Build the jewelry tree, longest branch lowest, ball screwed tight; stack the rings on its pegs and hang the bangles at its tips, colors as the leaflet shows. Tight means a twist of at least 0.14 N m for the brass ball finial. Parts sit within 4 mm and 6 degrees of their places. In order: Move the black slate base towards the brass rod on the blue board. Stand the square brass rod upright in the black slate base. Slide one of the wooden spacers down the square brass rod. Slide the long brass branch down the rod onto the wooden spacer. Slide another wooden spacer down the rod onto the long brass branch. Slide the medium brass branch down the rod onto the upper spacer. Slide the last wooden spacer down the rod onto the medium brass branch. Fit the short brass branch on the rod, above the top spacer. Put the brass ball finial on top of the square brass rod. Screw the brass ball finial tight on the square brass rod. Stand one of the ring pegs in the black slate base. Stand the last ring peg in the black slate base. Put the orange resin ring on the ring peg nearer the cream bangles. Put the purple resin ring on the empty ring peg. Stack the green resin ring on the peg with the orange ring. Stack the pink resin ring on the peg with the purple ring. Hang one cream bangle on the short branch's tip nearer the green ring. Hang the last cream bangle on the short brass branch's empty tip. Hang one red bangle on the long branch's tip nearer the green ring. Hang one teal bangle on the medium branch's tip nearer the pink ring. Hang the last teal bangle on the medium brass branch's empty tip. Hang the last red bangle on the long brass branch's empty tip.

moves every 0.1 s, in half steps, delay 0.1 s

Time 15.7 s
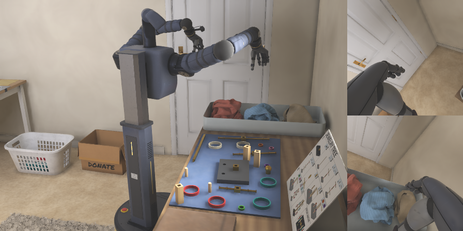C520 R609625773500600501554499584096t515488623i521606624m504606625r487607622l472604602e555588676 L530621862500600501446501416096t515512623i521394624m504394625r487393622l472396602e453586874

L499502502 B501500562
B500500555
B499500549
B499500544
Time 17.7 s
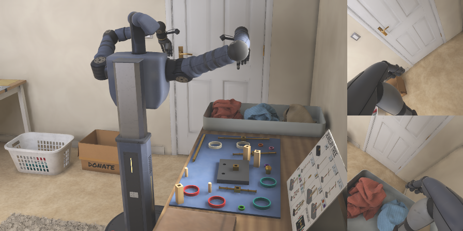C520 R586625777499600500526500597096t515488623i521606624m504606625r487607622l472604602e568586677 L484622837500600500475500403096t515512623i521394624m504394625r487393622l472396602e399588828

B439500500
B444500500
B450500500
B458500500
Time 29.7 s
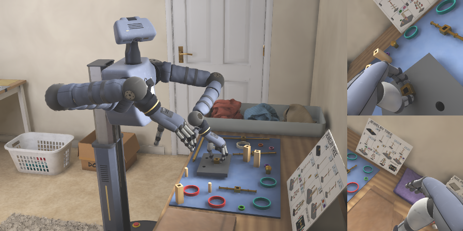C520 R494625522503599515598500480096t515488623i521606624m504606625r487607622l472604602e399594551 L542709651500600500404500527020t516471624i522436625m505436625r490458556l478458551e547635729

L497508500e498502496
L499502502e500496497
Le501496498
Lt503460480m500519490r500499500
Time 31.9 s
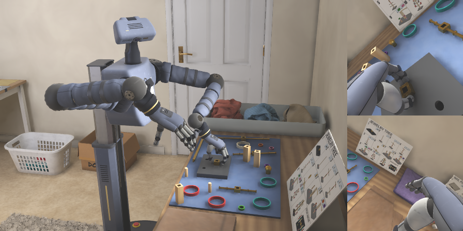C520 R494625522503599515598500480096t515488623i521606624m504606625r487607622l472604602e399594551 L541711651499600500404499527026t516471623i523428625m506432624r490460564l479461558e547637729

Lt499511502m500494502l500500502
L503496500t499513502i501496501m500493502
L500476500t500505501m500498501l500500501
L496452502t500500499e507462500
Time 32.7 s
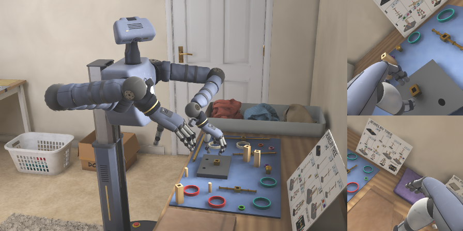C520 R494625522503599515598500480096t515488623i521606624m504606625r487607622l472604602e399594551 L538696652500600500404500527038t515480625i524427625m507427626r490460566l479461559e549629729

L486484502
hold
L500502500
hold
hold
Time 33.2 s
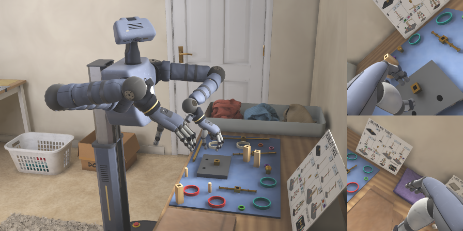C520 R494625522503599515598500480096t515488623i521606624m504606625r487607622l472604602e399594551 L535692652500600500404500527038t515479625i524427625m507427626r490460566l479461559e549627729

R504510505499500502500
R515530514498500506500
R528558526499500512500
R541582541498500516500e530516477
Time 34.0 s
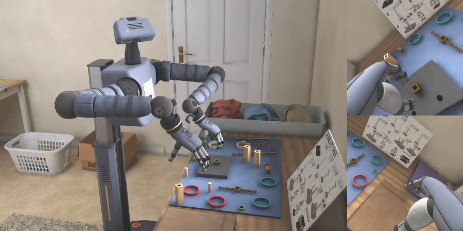C520 R505649536488599511597514481096t515488623i521606624m504606625r487607622l472604602e408599545 L535693652499600500404499527038t515479625i524427625m507427626r490460566l479461559e549627729

R539606640500486497500
R528590652504484491500
R516568655511482486500
R505546649515482484500
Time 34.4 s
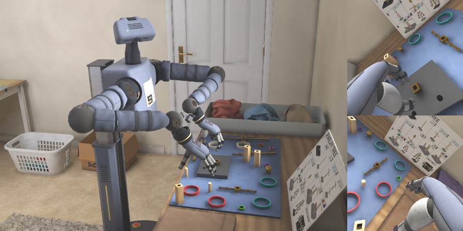C520 R514674570489599511599512493096t515488623i521606624m504606625r487607622l472604602e419610540 L535693652499600500404499527038t515479625i524427625m507427626r490460566l479461559e549627729

R496528635518486486500
R489516610518488486500
R489508577514492491500
R493502542509496494500
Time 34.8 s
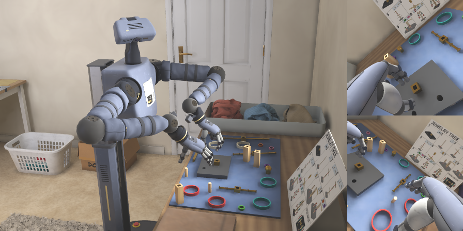C520 R513679597498597522600501505096t515488623i521606624m504606625r487607622l472604602e425620538 L535693652499600500404499527038t515479625i524427625m507427626r490460566l479461559e549627729

hold
R500502503
hold
hold
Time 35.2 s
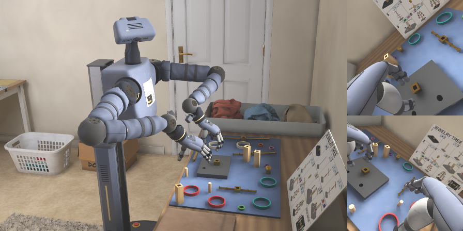C520 R512679601499597525600500505096t515488623i521606624m504606625r487607622l472604602e426621538 L535693652499600500404499527038t515479625i524427625m507427626r490460566l479461559e549627729

hold
R500492500e498488499 L500492500e500486500
R500478500e500472500 L500478500e500470500
R498464499e500458500 L499462502e500456500
R500454500e497454500 L499454502e502452501
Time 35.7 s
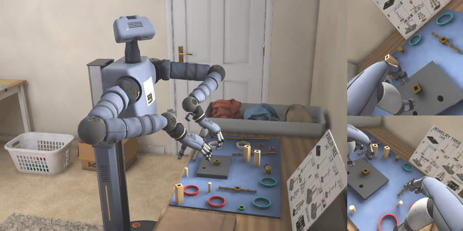C520 R512676601499597525600500505096t515488623i521606624m504606625r487607622l472604602e426619538 L535690652499600500404500527038t515479625i524427625m507427626r490460566l479461559e549624729

R500454500e497456500 L500454500e502454501
R499464502e500462500 L500464500e500460500
R500468500e500464500 L500468500e500462500
R500470500e500464500 L500470500e500462500
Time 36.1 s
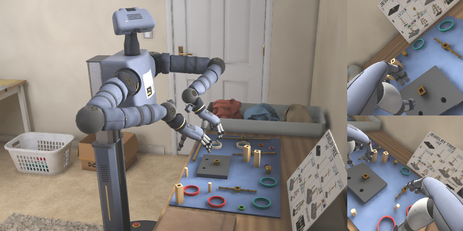C520 R512666601499597525600500505096t515488623i521606624m504606625r487607622l472604602e426610538 L535680652500600500404500527038t515479625i524427625m507427626r490460566l479461559e549615729

R500470500e500464500 L500470500e500462500
R499468502e500464500 L499470502e500462500
R500468500e500464500 L499468502e500462500
R500470500e500466500 L500470500e500464500
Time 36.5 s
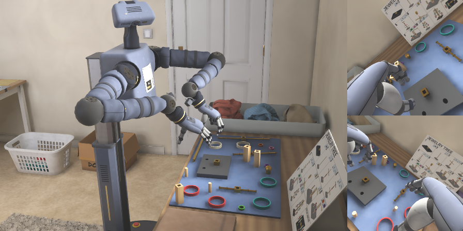C520 R512659601499597525600500505096t515488623i521606624m504606625r487607622l472604602e426602538 L535672653499600500404499527038t515479625i524427625m507427626r490460566l479461559e549607729

R500480500e500470500 L500478500e500468500
Re500480500 Le498480499
L500502500
hold
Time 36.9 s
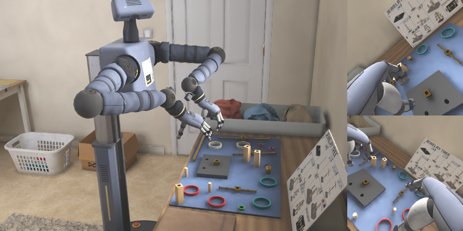C520 R512654601499597525600500505096t515488623i521606624m504606625r487607622l472604602e426596538 L535667653500600500404500527038t515479625i524427625m507427626r490460566l479461559e549602729

hold
hold
R493496480500494500500 L496514525t500494500i500504501m500506500
R487488455502488501500 L491530548
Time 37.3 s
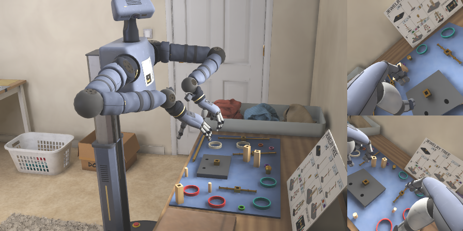C520 R512654600499597525600500506096t515488623i521606624m504606625r487607622l472604602e426596538 L535668653500600500404500527038t515479625i524427625m507427626r490460566l479461559e549602729

R482482434503484502500e455416513 L486546572498498499500i500505500
R481478423503480502500 L483554585t500495499m500503499
R481478413503480500500 L484558591t500500499m500500499e483518575
R481476413503480500500 L483558592503498500500e482514574
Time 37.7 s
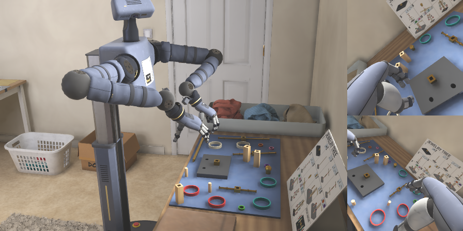C520 R508650585494596526598501519096t515488623i521606624m504606625r487607622l472604602e418581540 L532678669500600499404500526025t515472624i524432625m507433625r490460566l479461559e547607741

R480478420504480501500 L483558592t500502500m500499500e475516579
R482482431504482501500 L482558590500498500500e462528594
R487486448503486500500 L482558590e441540608
R491490466502490501500 L484558591e422542616
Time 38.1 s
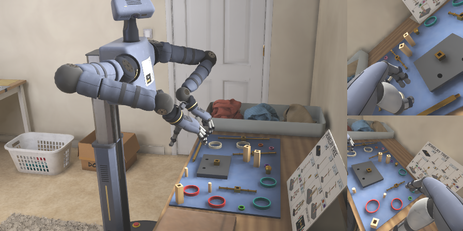C520 R504645568491596528595500532096t515488623i521606624m504606625r487607622l472604602e412576543 L528690689500600500403500525027t515474624i524432625m507433625r490460566l479461559e541612759

R494496485 L484556584e424528600
R498500496 L488550569e436514572
L492542544500498500500e454510548
R500504497500500500500 L496534525
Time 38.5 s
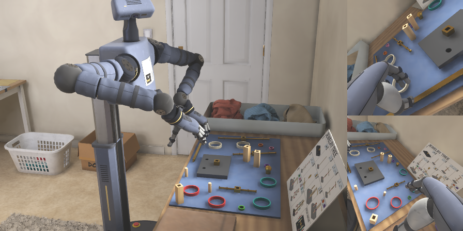C520 R503643565489595528594500535096t515488623i521606624m504606625r487607622l472604602e411577543 L525702706500600500403500525027t515474624i524432625m507433625r490460566l479461559e525619780

L499520512
hold
L500502500
hold
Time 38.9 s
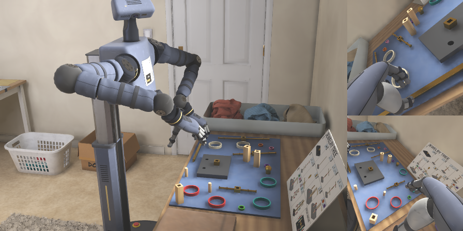C520 R503644564489595528594500535096t515488623i521606624m504606625r487607622l472604602e411576543 L525705708500600500403500524027t515474624i524432625m507433625r490460566l479461559e522621783

hold
hold
L500502497
hold
hold
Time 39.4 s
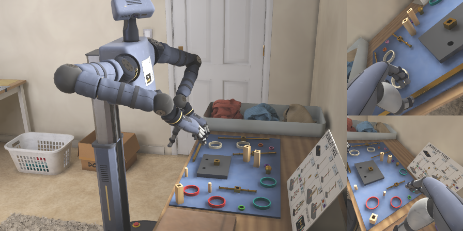C520 R503644565489595528594500535096t515488623i521606624m504606625r487607622l472604602e411576543 L525705708500600500403500524027t515474624i524432625m507433625r490460566l479461559e522621783

hold
L500526500
L500550500
L500556500
L500546500
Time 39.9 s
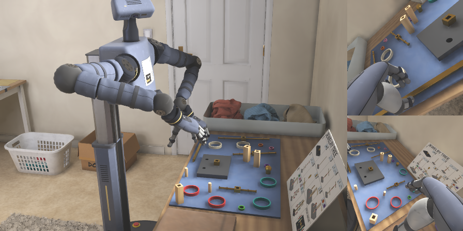C520 R503644565489595528594500535096t515488623i521606624m504606625r487607622l472604602e411576543 L525710708500600500403500524027t515474624i524432625m507433625r490460566l479461559e522624782

L497528500
L499510502
hold
Lt500496500i500504500m500503500
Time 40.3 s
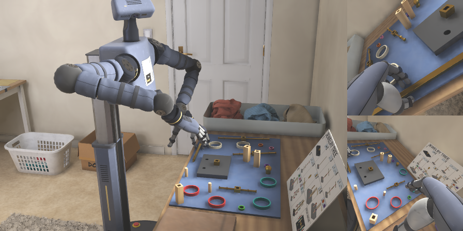C520 R503644565489595528594500535096t515488623i521606624m504606625r487607622l472604602e411576543 L525716708500600500403500524027t515474624i524432625m507433625r490460566l479461559e521627780

Li500505500m500504500
Lt500496500i500505500m500504500
Lt500496500i500505500m500504500
Lt500496500i500505500m500504500
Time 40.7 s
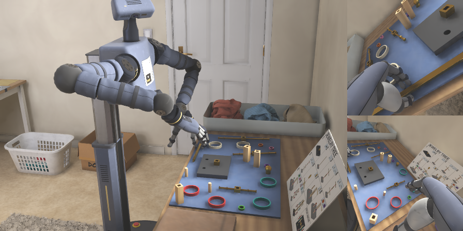C520 R503644565489595528594500535096t515488623i521606624m504606625r487607622l472604602e411576543 L524716708500600500403500524020t515471624i524436625m507436625r490460566l479461559e521627780

Lt500496500i500506500m500504500
Lt500496500i500506500m500504500
Lt500496500i500506500m500504500
Lt500501500i499502499m500504500
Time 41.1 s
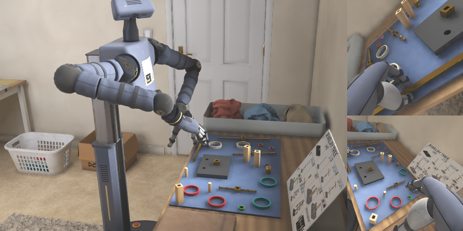C520 R503644565489595528594500535096t515488623i521606624m504606625r487607622l472604602e411576543 L525716708500600500403500524011t515467624i524442626m506441625r490460566l479461559e521627780

Lt500499500i499503499m499500500
Lt500493498i499505498m500501499
Lt501488497i499506498m500502498r500500497l500500498
Lt501486496i498507498m500505498l501500497
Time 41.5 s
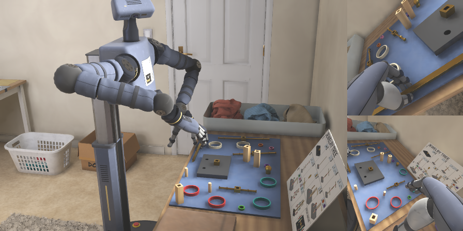C520 R503644565489595528594500535096t515488623i521606624m504606625r487607622l472604602e411576543 L525716708500600500403500524009t515467625i524443626m506442625r490460566l479461559e521627780

Lt501487496r500500497
Li498508497r500500497l501499497
Lr500500497
Lr500500497l500500498
L500500500r500500497l500500498
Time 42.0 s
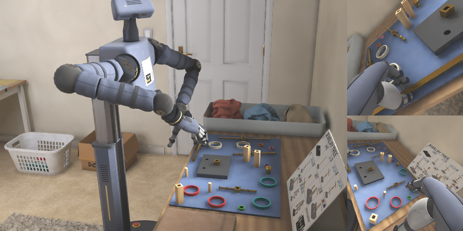C520 R503644565489595528594500535096t515488623i521606624m504606625r487607622l472604602e411576543 L524716708500600500403500524008t515466624i524444626m506443625r490460562l479460556e521627780

L501476498498500499500e503482510
L504450495494500501500r500499498l500499498e504464518
R500502500 L507436480484500505500
L513430467472500507500
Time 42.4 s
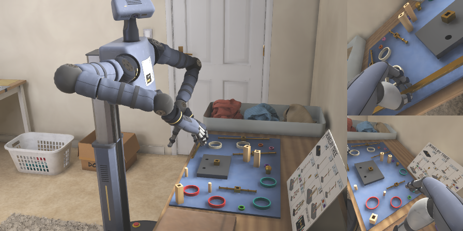C520 R503644565489595528594500535096t515488623i521606624m504606625r487607622l472604602e411576543 L525710708500600498403500524008t514466624i524444626m506443625r491460558l479460553e522624782

L515436461467500507500i499507498r499499499l500499499
L515444461463500509500
L515450461463500509500
L515450461463500509500r500499499l500500499e487470520
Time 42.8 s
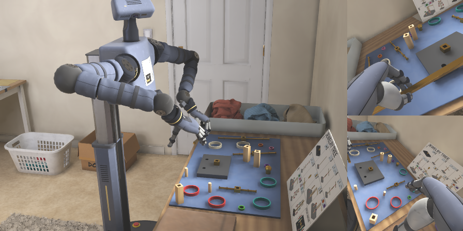C520 R503644565489595528594500535096t515488623i521606624m504606625r487607622l472604602e411577543 L528696699494597475403500524008t514466624i524444626m506443625r490459557l478459552e518616789

L516452459463500509500
L517454460464500508500
L515458461464500508500
L515462461463500509500
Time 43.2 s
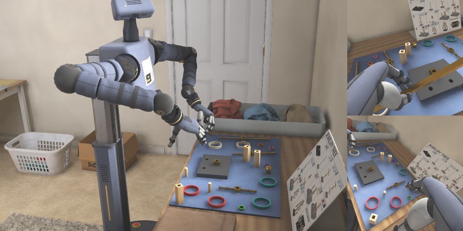C520 R503644565489595528594500535096t515488623i521606624m504606625r487607622l472604602e411576543 L531684689488585449403500524008t514466624i524444626m506443625r490458556l478458551e516612792

L516466459463500509500
L516468459464500508500
L514472458464500508500
L514476458463500509500
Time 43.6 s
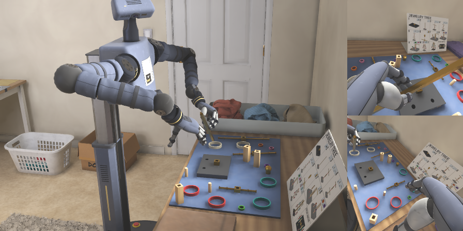C520 R503644565489595528594500535096t515488623i521606624m504606625r487607622l472604602e411576543 L534675679483567428403501524008t514466624i524444626m506443625r490458556l478459551e514614793

L514478458463500509500
L514480458463498509500e467568490
L513484457463498509500t503488496m499505497r500499499e451588485
L513486457464500508500e439600474
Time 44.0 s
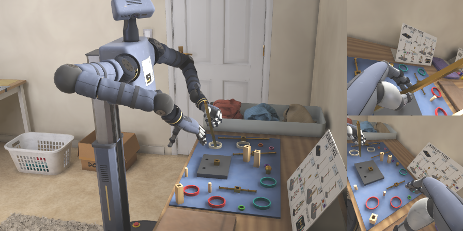C520 R503644565489595528594500535096t515488623i521606624m504606625r487607622l472604602e411576543 L537669668478543412403500524008t514466624i524444626m506442625r490458556l478459551e510626791

L515486456464498508500e432604461
L517488458464498508500
L516492462467498507500
L511498468472498507500
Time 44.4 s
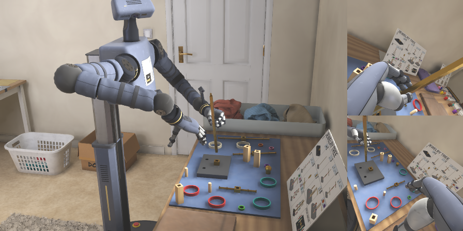C520 R503644565489595528594500535096t515488623i521606624m504606625r487607622l472604602e411576543 L540665658476517404403501524008t515466624i524444626m506443624r490457556l478459551e495648782

L509512479481498506500e467544457
L504522488489498504500
L502516494
L501508498498500499500
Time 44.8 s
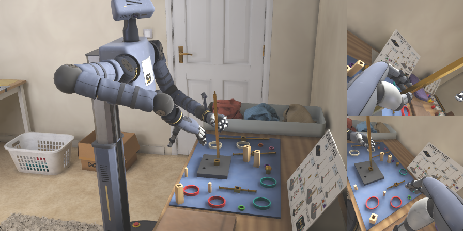C520 R503644564489595528594500535096t515488623i521606624m504606625r487607622l472604602e411577543 L542666653477501403403500523008t515466624i524444626m506443624r490457556l478459551e486660771

hold
hold
L491506498500496500500
L485510496500494500500
